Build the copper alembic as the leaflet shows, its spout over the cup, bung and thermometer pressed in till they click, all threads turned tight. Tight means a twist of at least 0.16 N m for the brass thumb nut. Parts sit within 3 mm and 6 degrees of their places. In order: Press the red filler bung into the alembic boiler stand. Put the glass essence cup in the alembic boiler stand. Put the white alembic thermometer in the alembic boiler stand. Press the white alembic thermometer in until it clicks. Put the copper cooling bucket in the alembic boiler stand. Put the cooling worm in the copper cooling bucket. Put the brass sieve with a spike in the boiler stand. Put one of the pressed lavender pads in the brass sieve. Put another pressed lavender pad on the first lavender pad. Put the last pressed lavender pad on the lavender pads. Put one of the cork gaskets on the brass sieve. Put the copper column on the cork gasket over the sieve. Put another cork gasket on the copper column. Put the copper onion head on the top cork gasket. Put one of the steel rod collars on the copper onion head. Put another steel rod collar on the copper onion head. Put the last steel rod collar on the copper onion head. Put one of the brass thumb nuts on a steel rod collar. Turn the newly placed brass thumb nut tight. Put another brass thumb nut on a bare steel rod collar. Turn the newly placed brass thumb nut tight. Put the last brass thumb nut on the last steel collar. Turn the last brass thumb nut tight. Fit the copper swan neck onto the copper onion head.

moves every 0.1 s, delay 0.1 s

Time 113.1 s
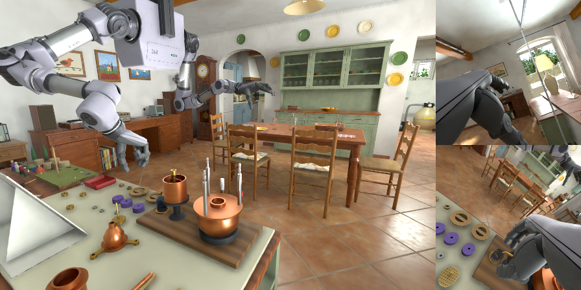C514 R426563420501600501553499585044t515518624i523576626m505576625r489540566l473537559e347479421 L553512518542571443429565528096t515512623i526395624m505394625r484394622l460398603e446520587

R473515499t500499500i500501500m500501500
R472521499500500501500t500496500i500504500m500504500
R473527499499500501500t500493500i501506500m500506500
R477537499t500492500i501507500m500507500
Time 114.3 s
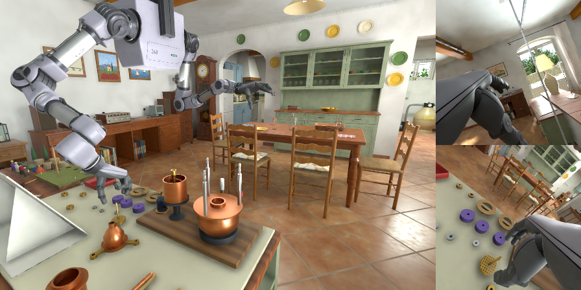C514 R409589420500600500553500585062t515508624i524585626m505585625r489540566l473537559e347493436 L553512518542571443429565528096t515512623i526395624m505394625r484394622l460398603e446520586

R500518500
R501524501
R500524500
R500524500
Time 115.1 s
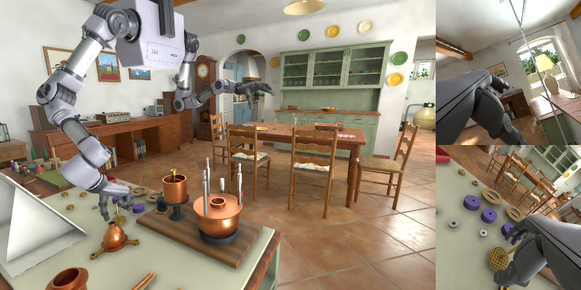C514 R409607420500600500553500585062t515508624i524585626m505585625r489540566l473537559e360507444 L553512518542571443429565528096t515512623i526395624m505394625r484394622l460398603e446520586

R500517500
R500511500
R500504500
hold
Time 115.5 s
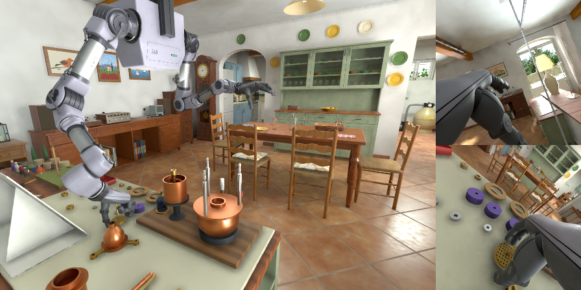C514 R409612420500600500552500585062t515508624i524585626m505585625r489540566l473537559e364509445 L553512518542571443429565528096t515512623i526395624m505394625r484394622l460398603e446520586

Rt500503500m500498500
Rt500507500i500497500m500495500
Rm500495500
Ri500496500m500495500
Rt500504500i500496500m500495500
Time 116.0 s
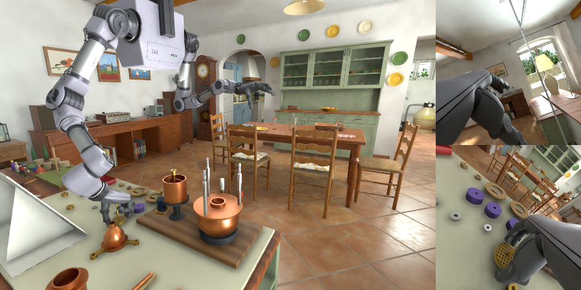C514 R409612420500600500552500585053t515514624i524583626m505581625r489540566l473537559e364509445 L553512518542571443429565528096t515512623i526395624m505394625r484394622l460398603e446520587

Ri500496500m500495500
Rt500504500i500495500m500495500
Rt500504500i499495500m500498500
Rt500499500i499494500m500500499
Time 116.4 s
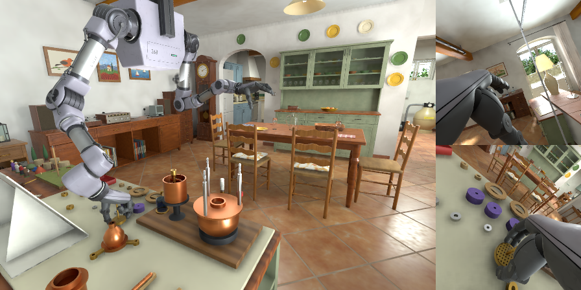C514 R409612420500600500552500585045t515517625i523577626m505576626r489540566l473537559e364509445 L553512518542571443429565528096t515512623i526395624m505394625r484394622l460398603e446520587

Ri499494500
Rt501506499i500497499m500496499
Rt502516498i500496499m500493499r500500497l500500498
Rt502521496i500493498m500491498
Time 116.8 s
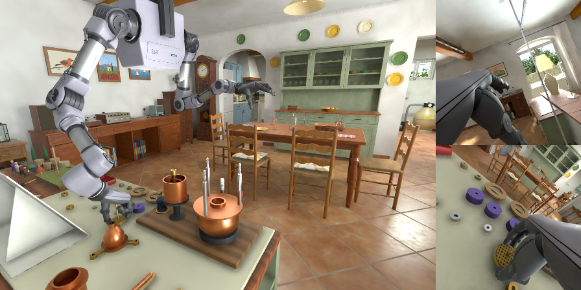C514 R409612420500600500552500585043t515516624i523574626m505575625r489540566l473537559e364509445 L553512518542571443429565528096t515512623i526395624m505394625r484394622l460398603e446520587

Rr500500497l500500497
Ri499491499m500491498r500500497
Rm500490498l500500498
Rr500500497l500500498
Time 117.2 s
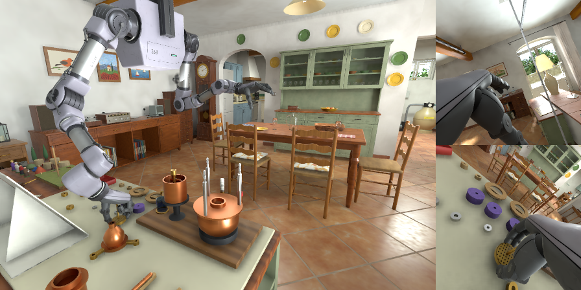C514 R409612420500600500552500585041t515518624i523575626m505575625r489540562l473537556e364509445 L553512518542571443429565528096t515512623i526395624m505394625r484394622l460398603e446520587

R500498500
R500488499i499491498r500501497l500501498
R501476498500501500500
R504464494500505500500t501517497r500501498l500501498
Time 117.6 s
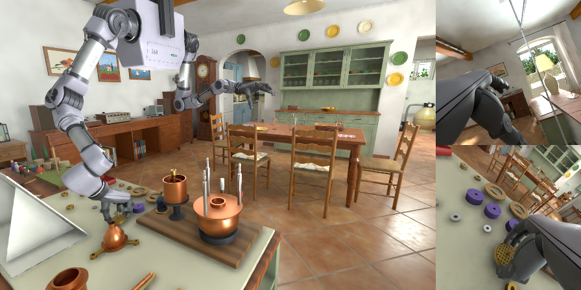C514 R409608420500600500552500585041t515518624i523575626m505575625r488541558l473538554e360507444 L553512518542571443429565528096t515512623i526395624m505394625r484394622l460398603e446520587

R510456490500510500500
R519454484500515500500r500501498l500501498
R527455479500518500500
R533460477501520499500
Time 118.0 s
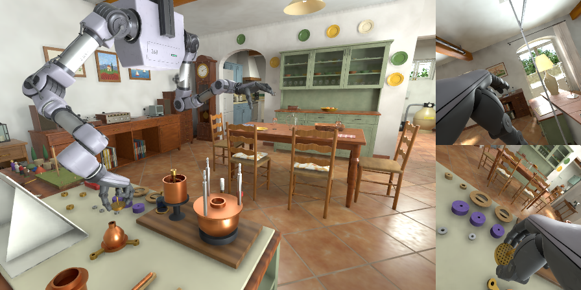C514 R415591415499600499565501576041t515518624i523574625m505574625r488542556l472539552e350494435 L553512518542571443429565528096t515512623i526395624m505394625r484394622l460398603e446520587

R536463476500522499500
R538466478500524500500
R542467479500525500500
R544470480500526499500
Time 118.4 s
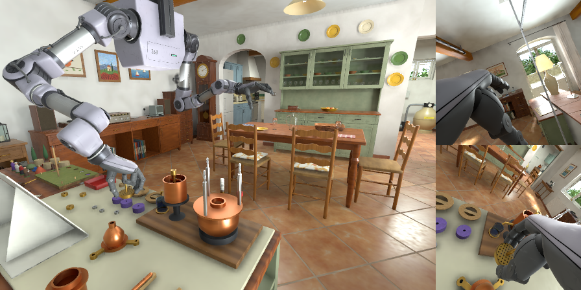C514 R430575405499600500586501551041t515518624i523574625m505574625r488542556l472539551e350489427 L553512518542571443429565528096t515512623i526395624m505394625r484394622l460398603e446520587

R546471482499527499500
R547473485500527499500
R549473487500528499500
R550475490499527500500
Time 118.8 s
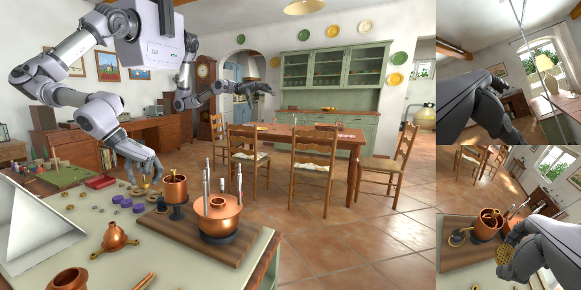C514 R449563398500600500599500515041t515518624i523574625m505574625r488542556l472539551e358498431 L553512518542571443429565528096t515512623i526395624m505394625r484394622l460398603e446520586

R551476493499526500500
R553477496499525500500
R553479498499524500500
R554481501500522500500
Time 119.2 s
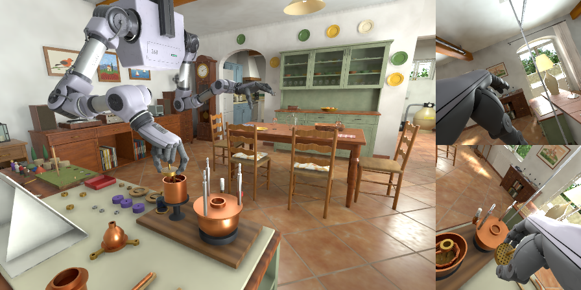C514 R470553395500600499598499479041t515518624i523574625m505574625r488542556l472539551e382516444 L553512518542571443429565528096t515512623i526395624m505394625r484394622l460398603e446520586

R554482505500520501500
R554485509499518501500t500518497m500490497r500501500l500501500
R551491512499515501500
R534507511500509501500
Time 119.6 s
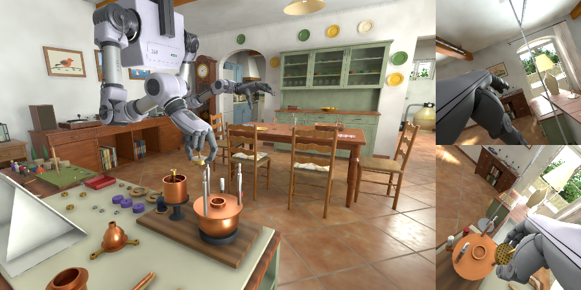C514 R492546396500600499588499452041t514518624i523574625m505574625r488543556l472540551e415521459 L553512518543571443429565528096t515512623i526395624m505394625r484394622l460398603e446520586

R516523506
R504533503500501500500
R501534501
R500535501
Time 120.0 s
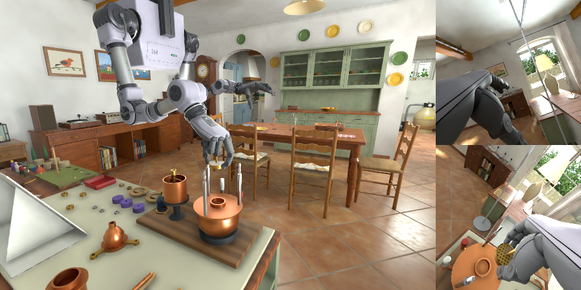C514 R499553398500600499585500447041t513518624i523574625m505574625r488543556l472540551e419521462 L553512518542571443429565528096t515512623i526395624m505394625r484394622l460398603e446520586

R500535500
R499533500
R500530500t503519497
R500525500
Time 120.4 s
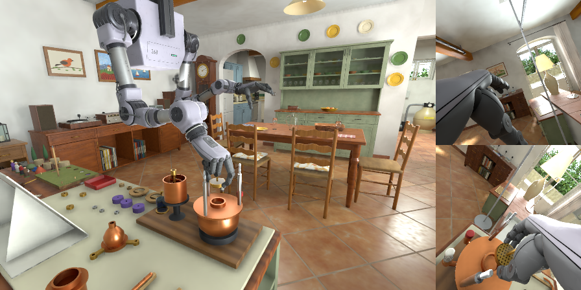C514 R499569399500600500585500447041t513518624i523574625m505574625r488543556l472540551e417521463 L553512518542571443429565528096t515512623i526395624m505394625r484394622l460398603e446520586

R500521501
R500511500
hold
hold
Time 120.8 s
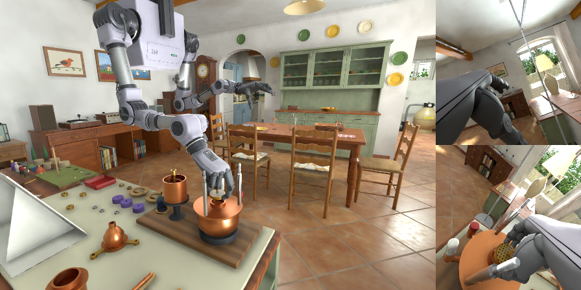C514 R499577399500600499585500447041t515518625i523574625m505574625r488543556l472540551e417521463 L553512518542571443429565528096t515512623i526395624m505394625r484394622l460398603e446520586

R500500500
hold
R501502501499500500500
R501504501
R501505501
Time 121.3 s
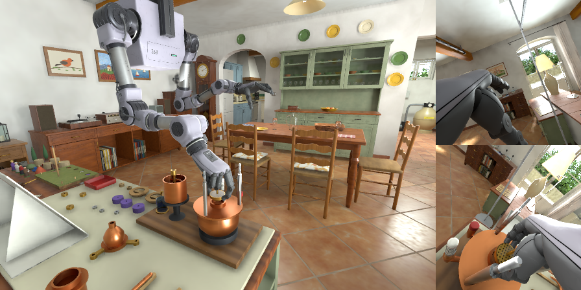C514 R499577399500600499585499447041t515518625i523574625m505574625r488543556l472540551e418521464 L553512518542571443429565528096t515512623i526395624m505394625r484394622l460398603e446520587

R501505500
R501505500
R500506500
R500505500
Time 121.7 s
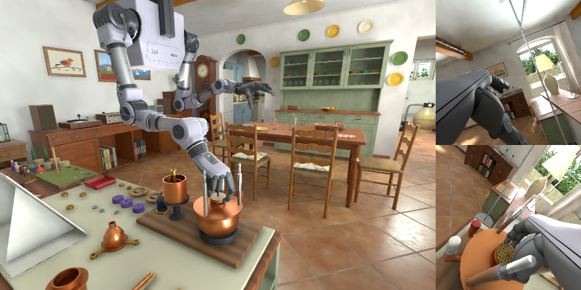C514 R499579399500600498585499447041t515518625i523574625m505574625r488543556l472540551e418521464 L553512518542571443429565528096t515512623i526395624m505394625r484394622l460398603e446520587

R500505499
R500503500
hold
R500500500
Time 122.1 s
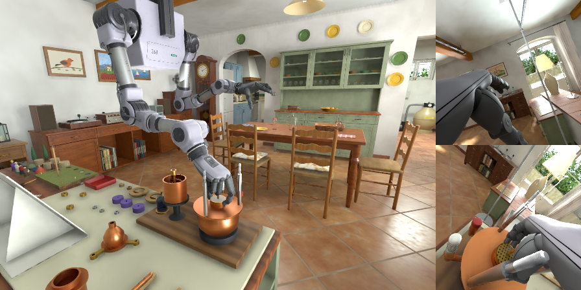C514 R500581399500600498585499447041t515518625i523574625m505574625r488543556l472540551e418521464 L553512518542571443429565528096t515512623i526395624m505394625r484394622l460398603e446520586

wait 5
Rt501510498i500496499m500494498
Rt500501500i500499500m500499500
Rt500499500i500501500m500501500
hold
Rt500499500i500501500m500501500
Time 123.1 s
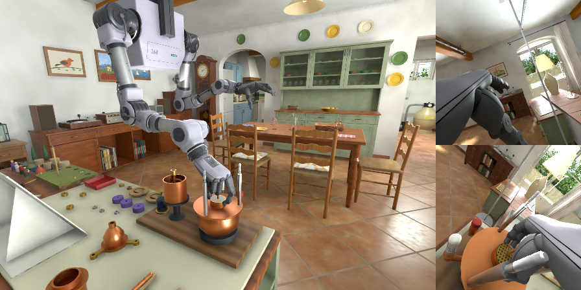C514 R500581399500600498585499447046t514515625i523576625m505576625r488543556l472540551e418521464 L553512518542571443429565528096t515512623i526395624m505394625r484394622l460398603e446520587

Ri500501500m500501500
Rt500496500i500504500m500505500
Rt500494500i501507500m500508500r500498504l500498504
Ri501507500r500499505l500499504
Rr500500506l500499505
Rt501499500r500499506l500499504
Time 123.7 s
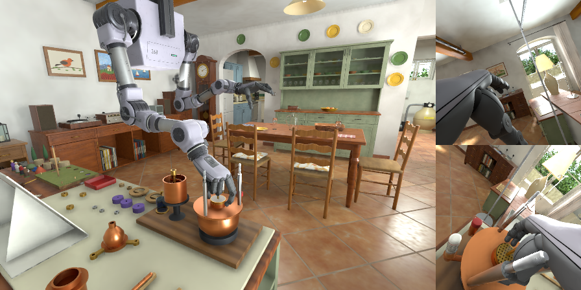C514 R500581399500600498585499447058t514510625i524583625m505583625r488542560l473539555e418521464 L553512518542571443429565528096t515512623i526395624m505394625r484394622l460398603e446520587

Rt501500500l500499504
R500495500r500498503
R499486500
R500477500r500500501
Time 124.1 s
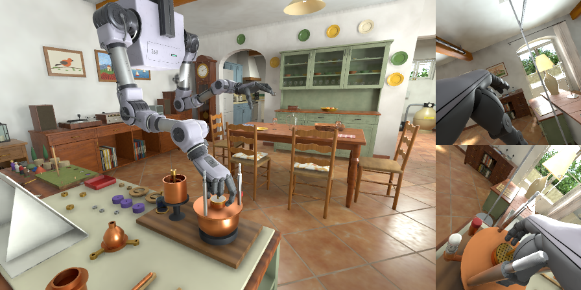C514 R499580399500600498585499447059t515509625i524584625m505584625r489540565l473538559e418521464 L553512518542571443429565528096t515512623i526395624m505394625r484394622l460398603e446520587

R500471500
R501468500
R500466500
R500464500
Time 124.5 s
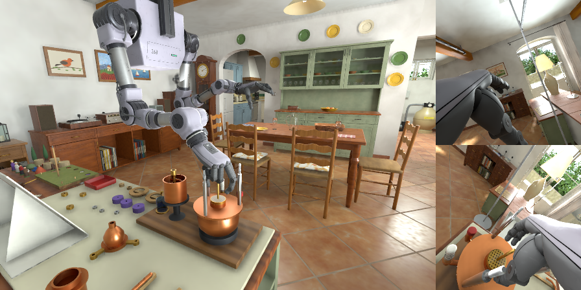C514 R499569399500600498585499447059t515509625i524584625m505584625r489540566l473538559e417521464 L553512518542571443429565528096t515512623i526395624m505394625r484394622l460398603e446520587

R500463500
R495464503
R483469509500498500500
R468477516501496500500
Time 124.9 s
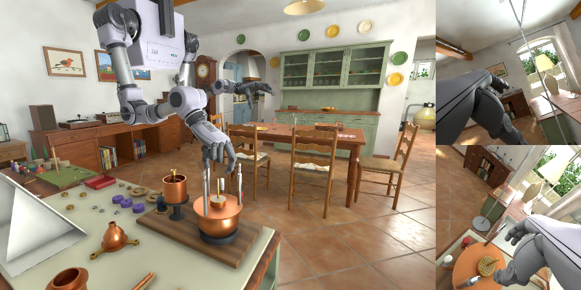C514 R498552400500600498585499447059t515509625i524584625m505584625r489540566l473538559e416522465 L553512518542571443429565528096t515512623i526395624m505394625r484394622l460398603e446520587

R456488521501495501500
R451498524501494501500
R450504526500493500500
R450507526500493500500
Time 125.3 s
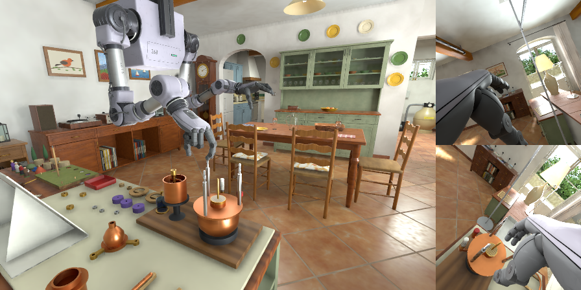C514 R480548409500600498589499454059t515509625i524584625m505584625r489540566l473538559e396523470 L553512518542571443429565528096t515512623i526395624m505394625r484394622l460398603e446520587

R449510526501492500500
R450512525501491500500
R450515524501491501500
R451518524501491501500i500499500m500499500
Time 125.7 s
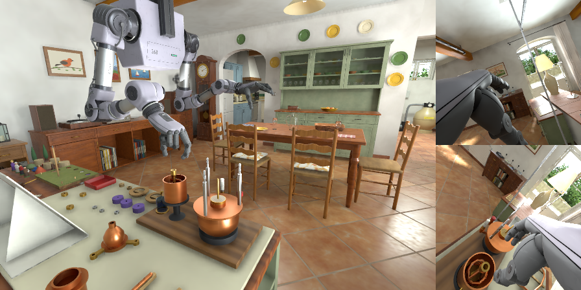C514 R462551418500600498593499463059t515509625i524584625m505584625r489540566l473538559e375519473 L553512518542571443429565528096t515512623i526395624m505394625r484394622l460398603e447520587

R453522524501491500500t500505500i500497500m500497500r500500499l500500499
R454525523501491500500t500500499i500499500m500499500r500500501l500499500
R456530523501491500500t500500499i500501500m500501500
R459534521500491500500t500498500r500500501l500500501
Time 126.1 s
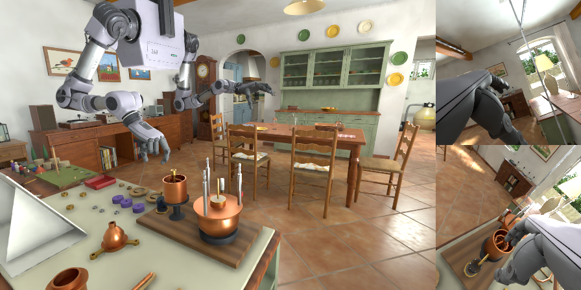C514 R440561430500600499597500478056t515511624i524582625m505582625r489540566l473538559e345501475 L553512518542571443429565528096t515512623i526395624m505394625r484394622l460398603e447520587

R464538518500491500500
R468543516501492500500
R472548514501493500500
R480550511500494500500
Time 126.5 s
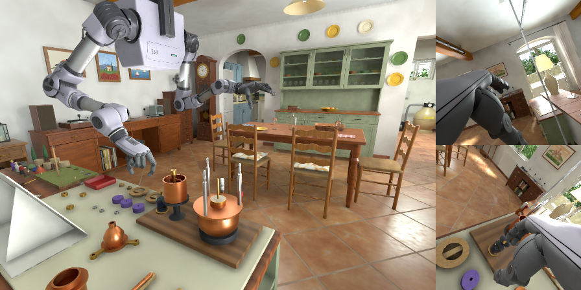C514 R427576437500600500599500488059t515510624i524583625m505584625r489540567l473538560e339496477 L553512518542571443429565528096t515512623i526395624m505394625r484394622l460398603e446520587

R488550506500495500500
R493546503500496500500
R497537501
R499524501500499500500
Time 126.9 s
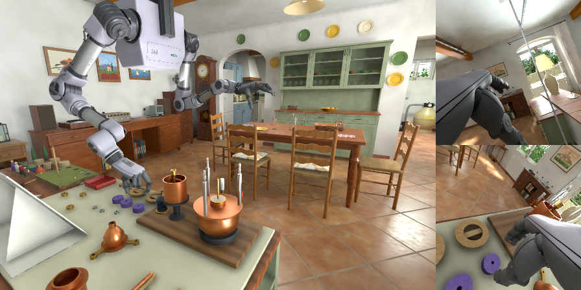C514 R420598440500600500600500496059t515510625i524583625m505584625r489540567l473538560e346502479 L553512518542571443429565528096t515512623i526395624m505394625r484394622l460398603e446520586

R500510500
R500502500
R500500500
hold
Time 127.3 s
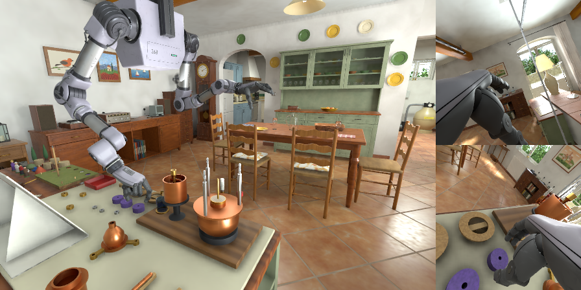C514 R420603440500600500600500497059t515510625i524583625m505584625r489540567l473538560e347503479 L553512518542571443429565528096t515512623i526395624m505394625r484394622l460398603e446520586

R500504500
R501513499
R502519499501499500500
R501519500
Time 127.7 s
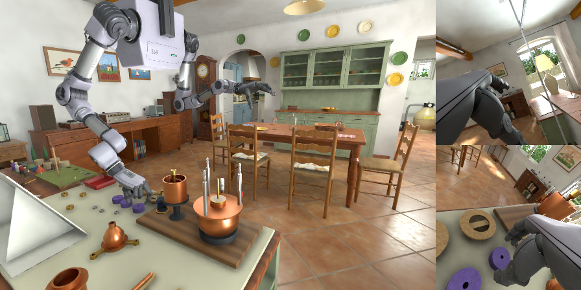C514 R420607440500600500600500497059t515510625i524583625m505584625r489540567l473538560e350505478 L553512518542571443429565528096t515512623i526395624m505394625r484394622l460398603e446520586

R500514500
R499508500
hold
hold
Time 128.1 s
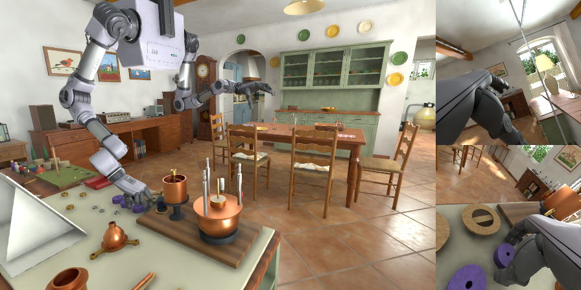C514 R420611440500600501600500498059t515510625i524583625m505584625r489540567l473538560e352507477 L553512518542571443429565528096t515512623i526395624m505394625r484394622l460398603e446520586

Rt500503500i500497500m500497500
Rt500505500i500495500m500495500
Rm500495500
Rt500504500i500495500m500495500
Rt500504500i500495500m500495500
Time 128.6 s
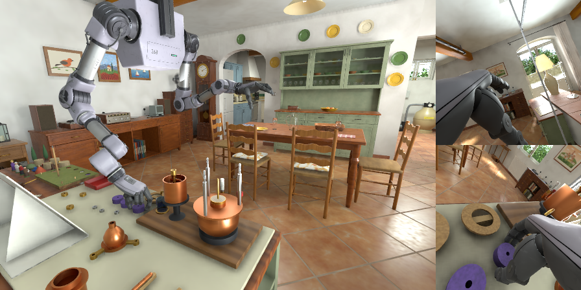C514 R420611440500600501600500498051t515514625i523579625m505579625r489540567l473538560e352507477 L553512518542571443429565528096t515512623i526395624m505394625r484394622l460398603e446520587

Rt500504500i500495500m500495500
Rt500504500i500495500m500495500
Rt500504500i500495500m500495500
Rt500499500i500498500m500499500
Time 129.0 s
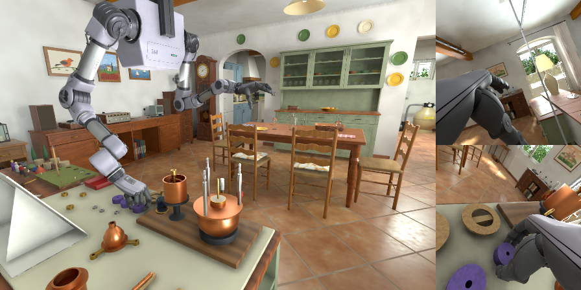C514 R420611440500600501600500498041t515517625i523573626m505573625r489540567l473538560e352507477 L553512518542571443429565528096t515512623i526395624m505394625r484394622l460398603e446520587

Rt500505499m500499499r500500499l500500499
Rt500510498i500497499m500497499r500500497l500500497
Rt501513498i500495499m500495499
Rr500500497l500500497
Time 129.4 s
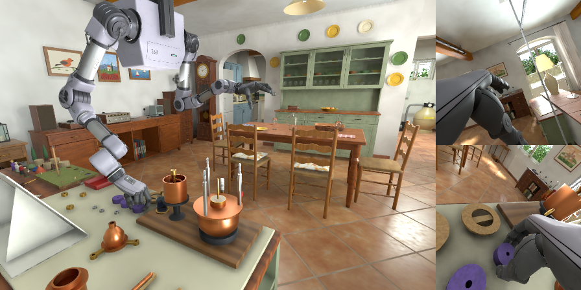C514 R420611440500600501600500498039t515519624i523573625m505573625r489540565l473538558e352507477 L553512518542571443429565528096t515512623i526395624m505394625r484394622l460398603e446520587

Rt501512498i499493499m500493498r500500497l500500498
Rr500500497l500500498
Rr500500497l500500498
hold
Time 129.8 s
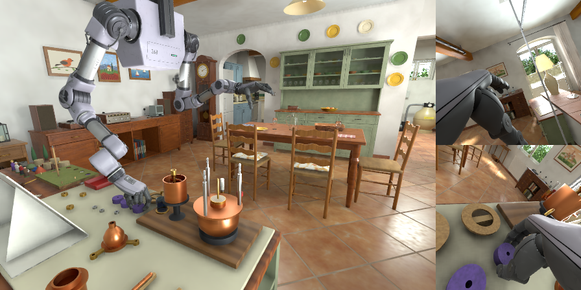C514 R420611440500600501600500498038t515519624i523572625m505572625r489540561l473538555e352507477 L553512518542571443429565528096t515512623i526395624m505394625r484394622l460398603e446520587

R500495500r500501497l500501498
R500484500
R501471500500501501500
R502460499500502501500r500501498l500501498
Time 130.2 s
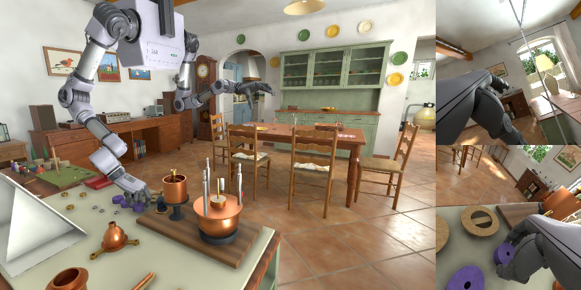C514 R420608440500600501600500497038t515519624i523572625m505572625r488541558l473539553e350506477 L553512518542571443429565528096t515512623i526395624m505394625r484394622l460398603e446520587

R505452498500504500500
R508448496500505500500
R513447493500506500500
R519449490500506500500
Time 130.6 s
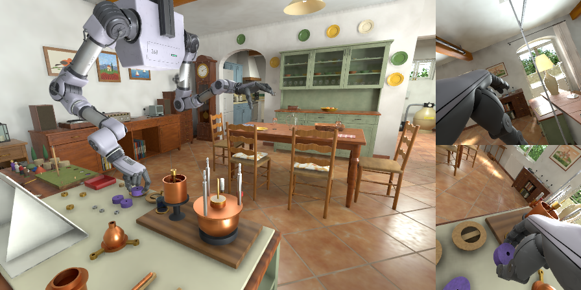C514 R423587439499600501600501492038t515519624i523572625m505572625r488542556l472540551e341497478 L553512518542571443429565528096t515512623i526395624m505394625r484394622l460398603e446520587

R524450488500507499500
R528455486499507500500
R533459484499508500500
R537462481500508500500
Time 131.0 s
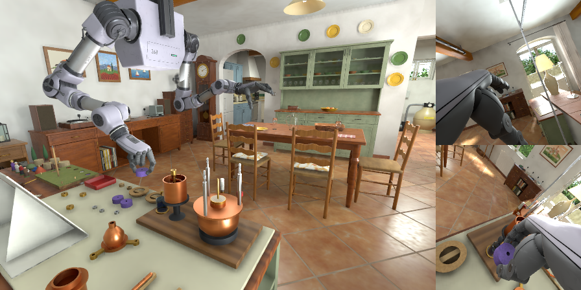C514 R433567433499600500598501482038t515519624i523572625m505572625r488542556l472540551e343499475 L552512518542571443429565528096t515512623i526395624m505394625r484394622l460398603e446520587

R539467480500508500500
R542470478500509500500
R544474479500509500500
R546477477500508500500
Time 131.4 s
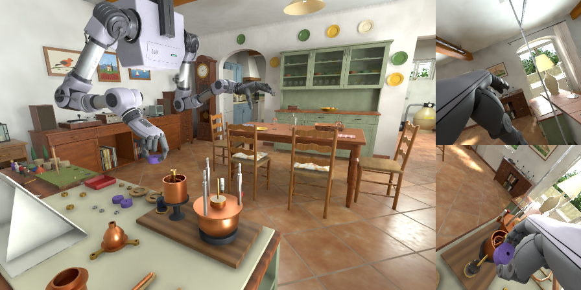C514 R447555426500600500596500471038t515519624i523572625m505572625r488542556l472540551e354509473 L553512518542571443429565528096t515512623i526395624m505394625r484394622l460398603e446520586

R547481476499508500500
R547484476499508500500
R548487477500507500500
R549489475500507500500
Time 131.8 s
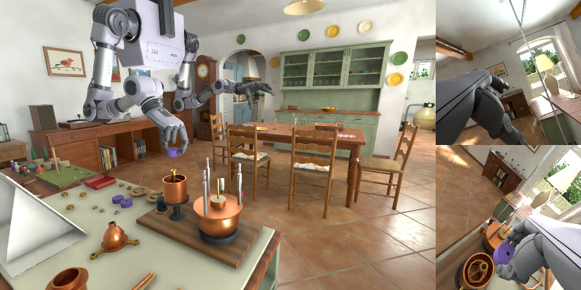C514 R469546415500600500591500459038t515519624i523572625m505572625r488542556l472540551e389522469 L553512518542571443429565528096t515512623i526395624m505394625r484394622l460398603e446520586

R550492474499507500500
R550496475499506500500
R547502477499505500500
R540509479499504500500
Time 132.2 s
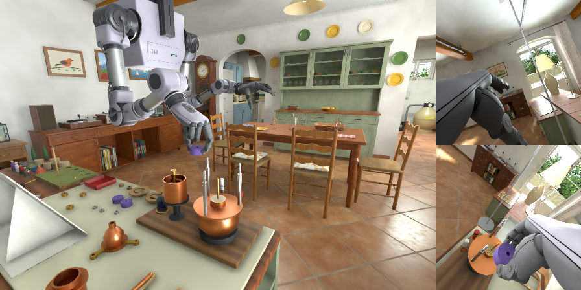C514 R489543404500600500587501450038t515519624i523572625m505572625r488542556l472540551e414522464 L553512518542571443429565528096t515512623i526395624m505394625r484394622l460398603e446520586

R529518485500503500500
R515527492
R503531499
R497530501499500499500
